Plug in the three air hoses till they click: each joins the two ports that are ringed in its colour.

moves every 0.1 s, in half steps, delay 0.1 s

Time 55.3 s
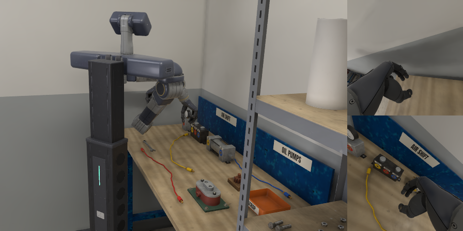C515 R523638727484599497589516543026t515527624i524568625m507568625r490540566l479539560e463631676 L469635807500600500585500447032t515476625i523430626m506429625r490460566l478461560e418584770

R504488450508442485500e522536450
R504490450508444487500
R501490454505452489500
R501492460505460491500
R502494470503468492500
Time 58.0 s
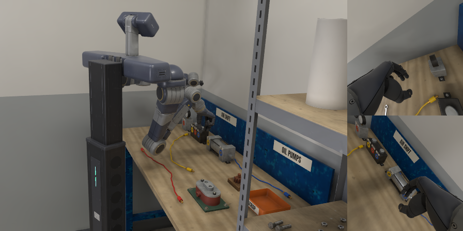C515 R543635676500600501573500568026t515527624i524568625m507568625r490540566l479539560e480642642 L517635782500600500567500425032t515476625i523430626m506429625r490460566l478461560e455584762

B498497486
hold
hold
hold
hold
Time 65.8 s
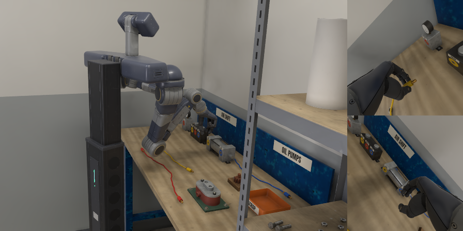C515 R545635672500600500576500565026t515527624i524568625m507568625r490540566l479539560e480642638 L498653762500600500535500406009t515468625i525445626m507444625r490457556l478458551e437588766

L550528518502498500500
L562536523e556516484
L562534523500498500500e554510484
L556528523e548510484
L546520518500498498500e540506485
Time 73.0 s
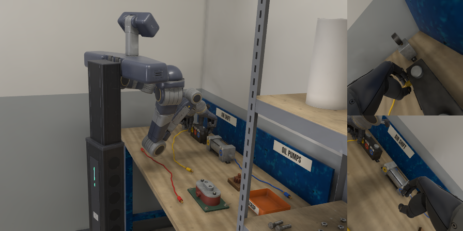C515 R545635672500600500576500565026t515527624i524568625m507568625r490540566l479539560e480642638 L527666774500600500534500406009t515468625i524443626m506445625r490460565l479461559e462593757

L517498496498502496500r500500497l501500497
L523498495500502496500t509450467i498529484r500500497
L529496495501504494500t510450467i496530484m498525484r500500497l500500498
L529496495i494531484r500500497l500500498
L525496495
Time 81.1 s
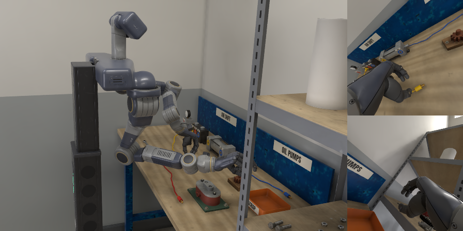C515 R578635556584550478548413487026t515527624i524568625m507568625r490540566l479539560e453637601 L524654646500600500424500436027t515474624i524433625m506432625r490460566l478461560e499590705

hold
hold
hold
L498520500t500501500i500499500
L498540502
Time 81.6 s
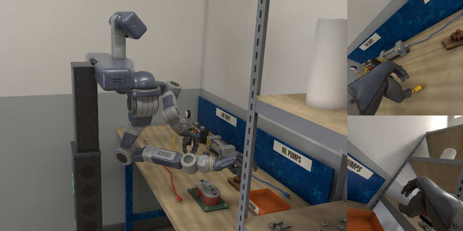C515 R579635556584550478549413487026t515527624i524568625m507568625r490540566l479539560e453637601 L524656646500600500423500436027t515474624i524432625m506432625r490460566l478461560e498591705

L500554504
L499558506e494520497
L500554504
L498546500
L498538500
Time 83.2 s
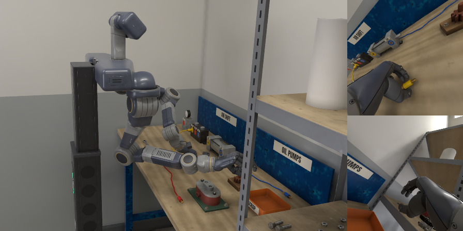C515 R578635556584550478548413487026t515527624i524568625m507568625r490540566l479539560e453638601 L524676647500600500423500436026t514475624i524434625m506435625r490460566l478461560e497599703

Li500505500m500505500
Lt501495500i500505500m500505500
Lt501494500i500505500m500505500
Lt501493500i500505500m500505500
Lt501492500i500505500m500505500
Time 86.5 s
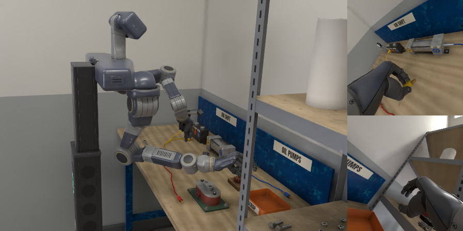C515 R579635556584550478548413487026t515527624i524568625m507568625r490540566l479539560e453637601 L522645675500600499471500404009t515469625i523445625m506445625r490458556l478458551e491571717

L489518593502444500500e455514543
L489524591502444500500e458518535
L488526581502450500500e465518526
L490524569500460500500e469516521
L494518552500470500500
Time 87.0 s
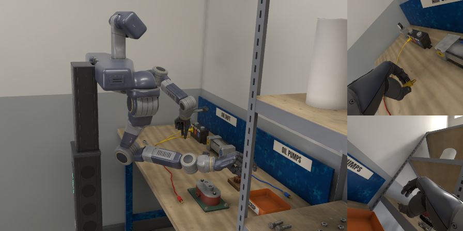C515 R579635556584550478548413487026t515527624i524568625m507568625r490540566l479539560e453637601 L519651700500600500521500402009t515469625i523445625m507445625r490457556l478458551e479574728

L496512536502478500500
L496506516502488500500
L498502504i495525486m497526482
hold
hold
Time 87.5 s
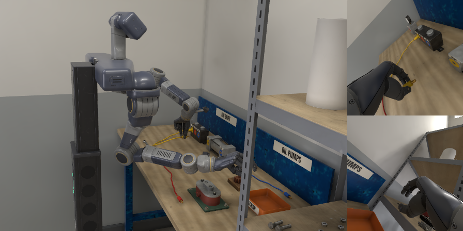C515 R579635556584550478548413487026t515527624i524568625m507568625r490540566l479539560e453638601 L518653707500600500534500406009t515469625i523445625m507445625r490457556l478458551e476576730

hold
hold
L498498496
hold
hold
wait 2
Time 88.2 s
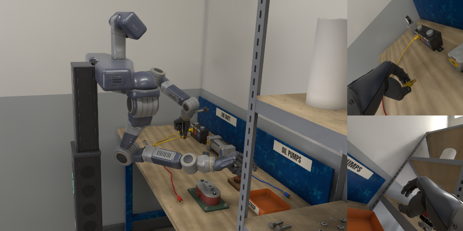C515 R578635556584550478548413487026t515527624i524568625m507568625r490540566l479539560e453638601 L518653706500600500534500406009t515469625i523445625m507445625r490457556l478458551e476576730

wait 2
L514508504
L531518512
L550530520500498502500t505449469
L561536525498498502500e533514476
L562534523
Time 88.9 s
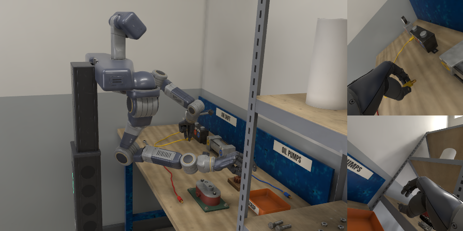C515 R578635556584550478549413487026t515527624i524568625m507568625r490540566l479539560e453638601 L529660711499600499535500406009t514469625i523445625m507445625r490457556l478458551e481580726

L556526521500500500500
L544520517
L537514514500500500500
L527510509
L519506506t506449469i495524487m497527481
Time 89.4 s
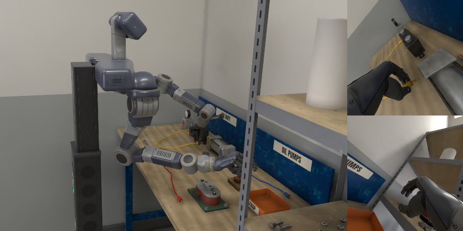C515 R578635556584550478548413487026t515527624i524568625m507568625r490540566l479539560e453638601 L540665715498600499535500406009t514469625i523445625m507445625r490457556l478458551e486583721

L510500503
L502498500
hold
hold
L506498503502498500500
L515498506502496500500
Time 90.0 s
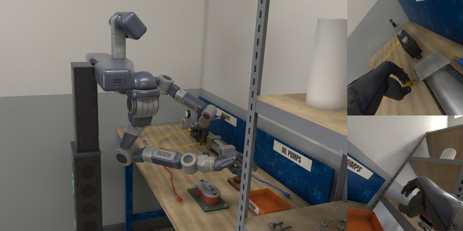C515 R578635556584550478548413487026t515527624i524568625m507568625r490540566l479539560e453638601 L542666716498600499535500406009t514469625i523445625m506445625r490457556l478458551e488584720

L518498504
L514498504e516496486
L512498503
L512498503
L508498503
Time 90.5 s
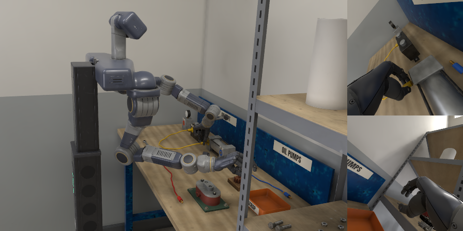C515 R579635556584550478548413487026t515527624i524568625m507568625r490540566l479539560e453637601 L547666718498600500537500407009t514469625i523445625m506445625r490457556l478458551e491584716

L508498503
hold
hold
hold
L510498501t508449469m498528480
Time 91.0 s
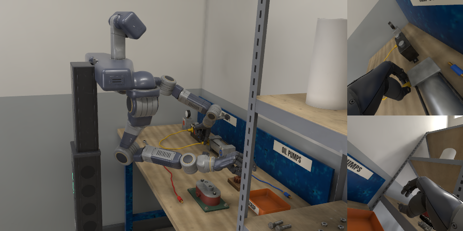C515 R578635556584550478548413487026t515527624i524568625m507568625r490540566l479539560e453637601 L548666718497600499537500407009t513469624i523446625m506445625r490457556l478458551e492585716

L514498502
L518498502
L516498500
L512498499
hold
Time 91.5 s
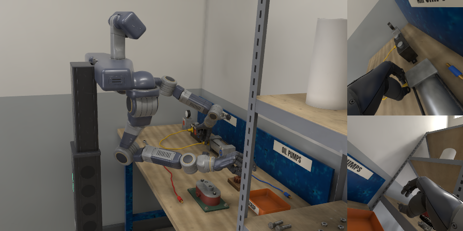C515 R578635556584550478548413487026t515527624i524568625m507568625r490540566l479539560e453637601 L549666719497600499537501407009t512468624i523445625m506445625r490457556l478458551e493585714

L508498499
L506498501
hold
hold
L506498499
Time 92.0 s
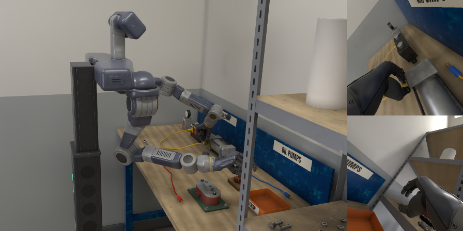C515 R578635556584550478548413487026t515527624i524568625m507568625r490540566l479539560e453637601 L549666719497600499537501407009t512469624i523445625m506444625r490457556l478458551e493585715

hold
Lt506460481i497519491m499523485
L500498498t502485496i499507498m500508496
L496498496t500501500i501499500m500499500
Lt500502500i502498500m500498500
L496498498t499503499i500497499m500497500
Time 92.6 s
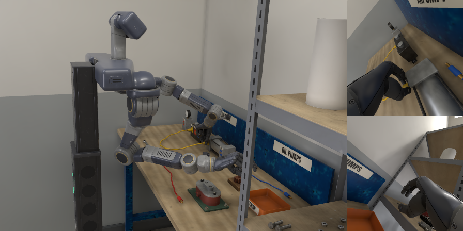C515 R579635556584550478549413487026t515527624i524568625m507568625r490540566l479539560e453637601 L549666718498600500537500407012t513471625i523443626m506443625r490457556l478458551e492585715

Lt499503499i500497499m500496499
Lt501504500i501491500m500492500r500502503l500502504
L493500495500502498500t502501500i501493500r500502506l500501503
L489500493500506496500t502499500r500500505l501502506
L487500492r500500503l501500503
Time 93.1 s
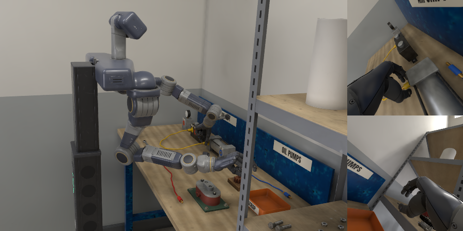C515 R579635556584550478548413487026t515527624i524568625m507568625r490540566l479539560e453637601 L548666718499600500535500406025t514474624i523435625m506434625r490459561l478460555e491585717

L487498490500502498500m501500500r500500502l500500503
Lr500500502l500500502
Lr500500502
Lr500500502
Ll501500501
Lt501496500i500502500m500505500r500501502l501501501
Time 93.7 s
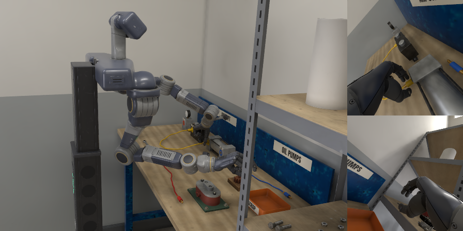C515 R579635556584550478548413487026t515527624i524568625m507568625r490540566l479539560e453637601 L547666717500600500534500406024t514473624i523435625m507434625r490459564l478460558e490584718

L498500500i500503500
Lt500496501m500505500l500500501
Lt500496501i500503501m500506500
L498500498t500496500i500503501m500505500
Lt500498499i500504500m500506499
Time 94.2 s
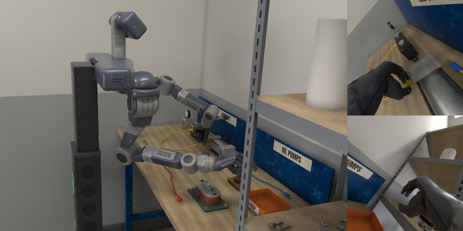C515 R578635556584550478548413487026t515527624i524568625m507568625r490540566l479539560e453637601 L547666717500600500534500406014t515468625i523438626m507442626r490460566l479461560e490585718

Li500506499m500501499
Lt501489497i500506498m499505498
Lt504468487i498514494m498513493r500500498l500500498
Lt507453473i496522489m498522487r500500497l501500497
Lt508450467i495526487m498524484
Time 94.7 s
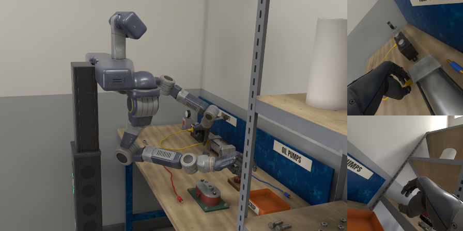C515 R579635556584550478548413487026t515527624i524568625m507568625r490540566l479539560e453637601 L547666717500600500534500406008t515466624i524441625m505444625r490460565l478461559e490585718

L506498499500500498500r500500497l501499497
L516498500500502496500r500500497
L526496501t509451467i496527486m498525484l500500498
L534496502499502494500i496528486m497526484r500500497l500500498
L540498501499504492500e512494487
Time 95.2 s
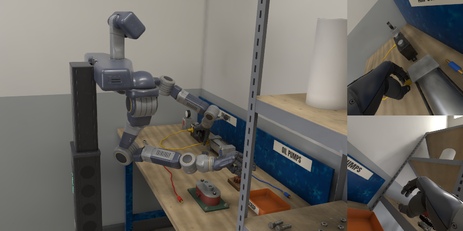C515 R578635556584550478548413487026t515527624i524568625m507568625r490540566l479539560e453637601 L548666717500600499534499406007t513464624i523441625m506444625r490460560l479460555e491586716

L544496501r500499497l500499498
L544496501501504492500
hold
Lr500499498l500499498
L532498500501504494500
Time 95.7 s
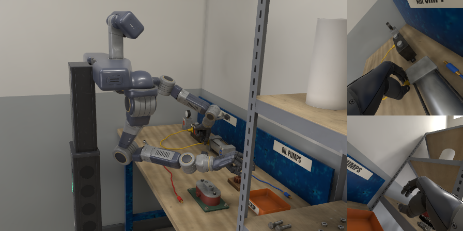C515 R577635556584550478548413487026t515527624i524568625m507568625r490540566l479539560e453637601 L549666717501600499534499406007t512463623i523440626m506443626r490459558l478459553e492585715

L522500501500502496500
L510500501500500498500r499498499
L504500500500500500500
L500500500
L500500500
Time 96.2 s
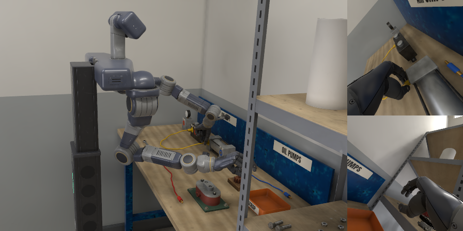C515 R578635556584550478548413487026t515527624i524568625m507568625r490540566l479539560e454637601 L549666717500600499535500406007t513464623i523440626m507443626r490457556l478458551e491585716

hold
hold
L498498500500500500500 B500500500
hold
hold
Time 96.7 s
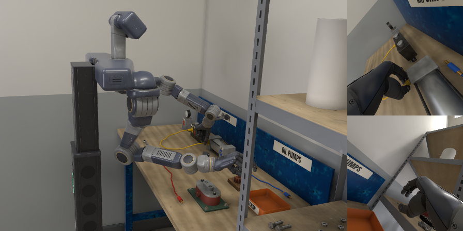C515 R579635556584550478548413487026t515527624i524568625m507568625r490540566l479539560e453637601 L548666717500600499534499406007t514464624i523440626m507443626r489457556l478458551e491585717

hold
L498498498500500500500
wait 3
L498498500t509452468i495528486
Lt506464481i497519491m498517489r500501502l500501501
L498500502502500498500t502490496i499503498m499501497r501502506l501502505
Lt501508501i500493500m500490500r501504507l501503506
Lt501510501i500492500m501489500r500502507l501501506
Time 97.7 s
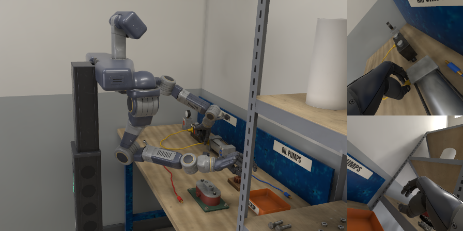C515 R579635556584550478548413487026t515527624i524568625m507568625r490540566l479539560e453637601 L548666717500600499534499406008t514464624i524440625m506442625r490458558l478459552e491585717

Lt501511501i500493500m500489501
Lt500506500i500497500m500496500r500499503l500500503
Lt500501500m499500500
Li500501500m500502500r500500501
hold
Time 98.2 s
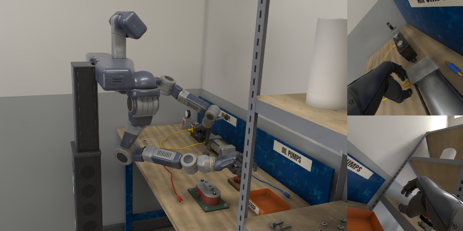C515 R579635556584550478548413487026t515527624i524568625m507568625r490540566l479539560e453637601 L548666718500600500534500406028t515475624i524432625m506431625r490460566l478461559e491585717

hold
hold
L496494498
L492474497
L485448494
L467424490500498500500
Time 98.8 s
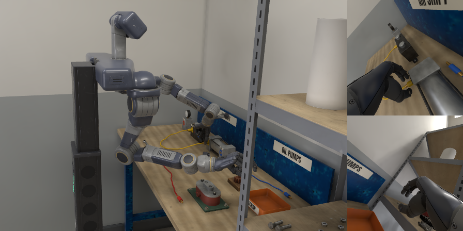C515 R579635556584550478548413487026t515527624i524568625m507568625r490540566l479539560e453637601 L547661717500600500534500406026t515474624i524433625m506433625r490460566l478461560e489582719

L451420492500492500500e470454533
L444448514500472500500e475470525
L446480534500454502500
L450502546500446502500
L456510549500444502500
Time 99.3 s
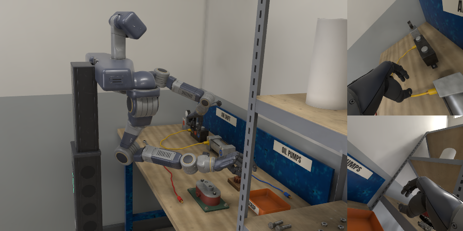C515 R579635556584550478548413487026t515527624i524568625m507568625r490540566l479539560e453637601 L533650723500600500561500420026t515474624i524433625m506433625r490460566l478461560e481577727

L456512549500444500500e478516514
L456512547500446500500
L461512542500452500500
L468510532500462500500
L475506525500472500500
